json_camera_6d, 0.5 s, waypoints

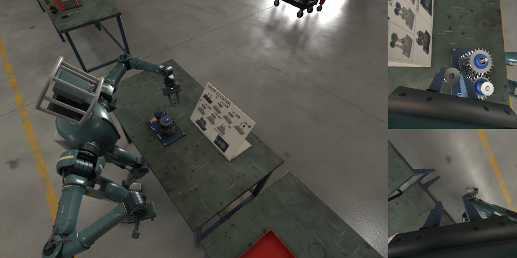R -204 382 928, 0 60 80, -97 20 -15, 47. L -119 -163 1413, 21 88 42, -91 34 -25, 36. Base. Camera 1213, -1 -60 -80
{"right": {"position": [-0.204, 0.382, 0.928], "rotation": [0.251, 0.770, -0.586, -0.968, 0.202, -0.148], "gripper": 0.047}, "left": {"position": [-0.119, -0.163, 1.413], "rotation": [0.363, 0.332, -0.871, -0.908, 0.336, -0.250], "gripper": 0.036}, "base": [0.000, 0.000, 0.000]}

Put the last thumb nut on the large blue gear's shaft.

{"right": {"position": [-0.203, 0.382, 0.929], "rotation": [0.250, 0.771, -0.585, -0.968, 0.205, -0.143], "gripper": 0.047}, "left": {"position": [-0.165, -0.092, 1.355], "rotation": [0.115, 0.391, -0.913, -0.992, 0.100, -0.082], "gripper": 0.027}, "base": [0.000, 0.000, 0.000]}
